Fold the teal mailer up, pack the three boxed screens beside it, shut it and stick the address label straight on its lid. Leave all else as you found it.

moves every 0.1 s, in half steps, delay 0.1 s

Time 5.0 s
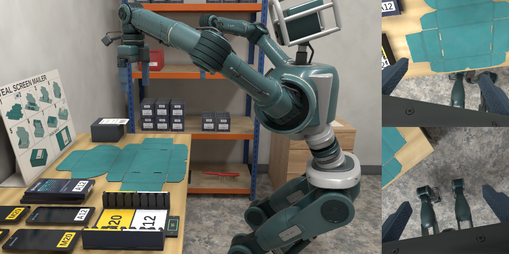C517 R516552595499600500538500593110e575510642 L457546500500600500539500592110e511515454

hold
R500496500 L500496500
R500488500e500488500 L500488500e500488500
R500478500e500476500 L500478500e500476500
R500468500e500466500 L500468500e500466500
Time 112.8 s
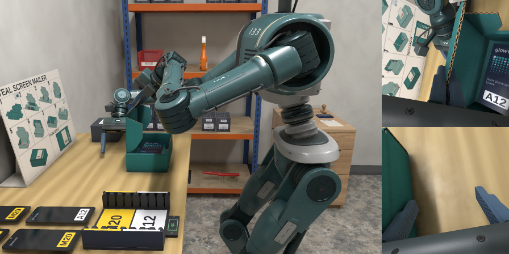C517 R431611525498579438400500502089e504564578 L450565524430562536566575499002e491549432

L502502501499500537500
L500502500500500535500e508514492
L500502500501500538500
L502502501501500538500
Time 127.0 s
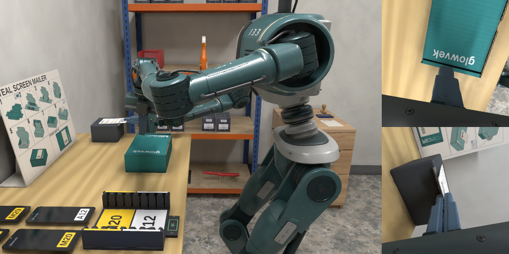C517 R428597582400505503495400501000e551578607 L458583502487598514599514498000e489536423

R541462496
R557450483
R558450466
R557464448
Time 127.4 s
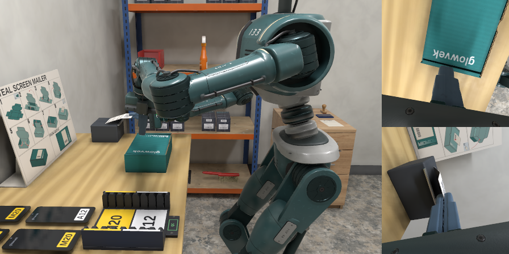C517 R437588580400505503495400501000e558573614 L458583502487598514599514497000e489536423

R556478435
R555490428
R553498427e518522473
R552500425e516526468
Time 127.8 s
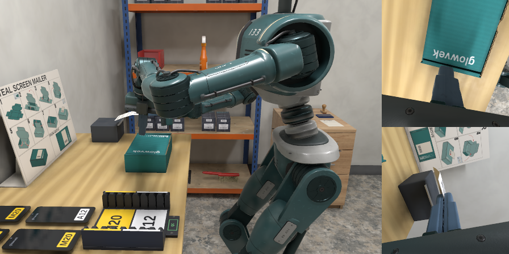C517 R449584566400505503495400500000e563576611 L458583502487598514599514498000e489535423

R550500424e519530460
R553500423e522532455
R553500423e521530452
R549504423e519532447
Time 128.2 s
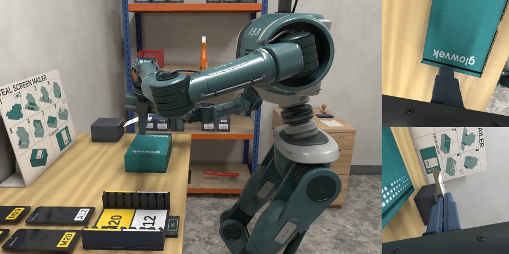C517 R460584551400505503495400500000e566581604 L458583502487598514599514498000e489535423

R543508421e516532442
R535512419e513530436
R528518421500500500500e499524443
R515512450e489512469
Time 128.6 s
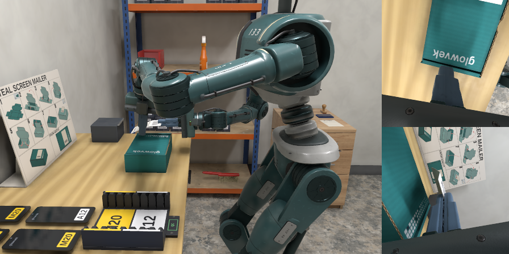C517 R469586534400505503495400500000e570587592 L458583502487598514599514498000e489535423

hold
hold
hold
hold
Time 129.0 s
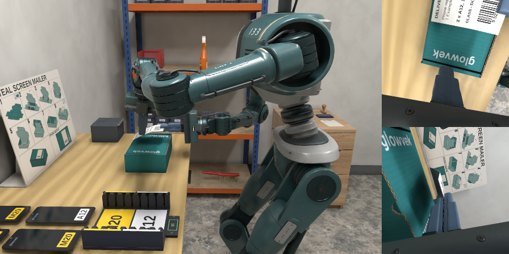C517 R471587527400505503495400500000e569589588 L458583502487598514599514497000e489535423

hold
R500508500 L488512534493500497500
R500518500 L477524568485500494500
R500522500e494500504 L472530586482500492500
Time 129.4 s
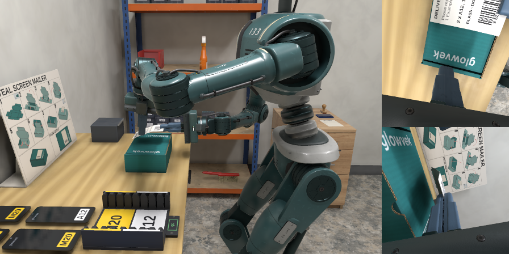C517 R471589527400505503495400500000e569589588 L456585506488599511599512497000e487536433

R503520499e488498508 L474528580482498492500
R504522500e489498510 L484524567
R508524501e492496509 L492520553
R509526500e492496509 L497522547
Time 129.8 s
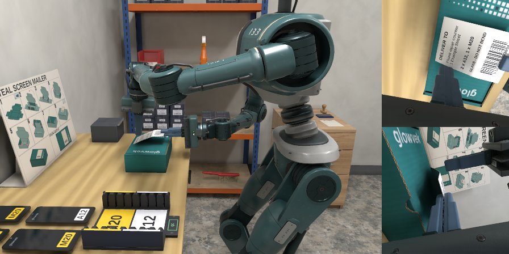C517 R472593527400505503495400500000e567588590 L452591522493600501600507497000e486536454

R507524499e491496507 L499522543
R504516500e494498504 L499528528
Re497500501 L500532511500500500500
L500528500
